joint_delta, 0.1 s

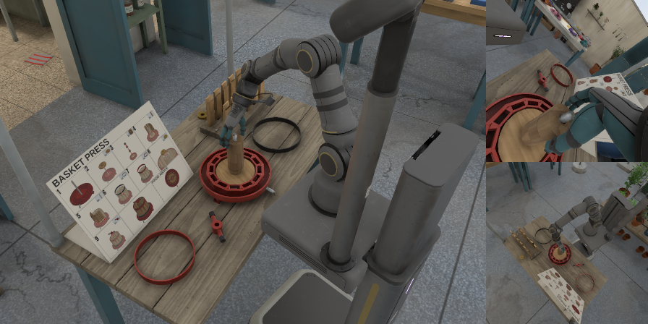R joints 13 24 2 108 39 65 -126, 425 28 186, -1 0 -100, -3 100 0, 66, tips 12 0 105, 18 79 105, 3 79 105. Torso joints 590. Base. Camera -308 763 1108, 49 -52 -70, -73 -69 0

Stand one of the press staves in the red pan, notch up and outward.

R502448492469490555568497t500502500i500497500m500497500 B500500500
